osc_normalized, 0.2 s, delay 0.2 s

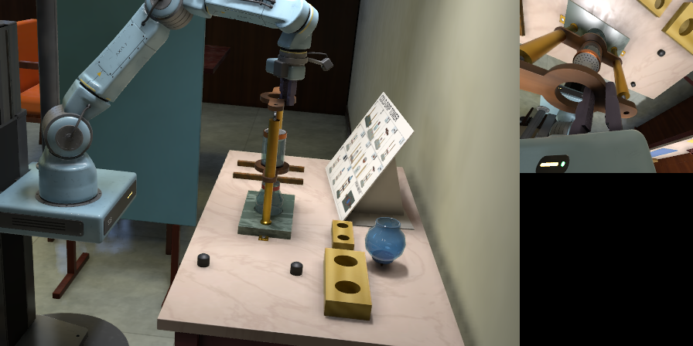R 611 -3 325, 0 0 -100, 66 -75 0, 16. Camera 671 -1547 702, -7 94 -35, 99 10 7

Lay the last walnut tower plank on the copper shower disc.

[0.002, 0.001, -0.016, 0.000, 0.000, 0.000, 0.79]
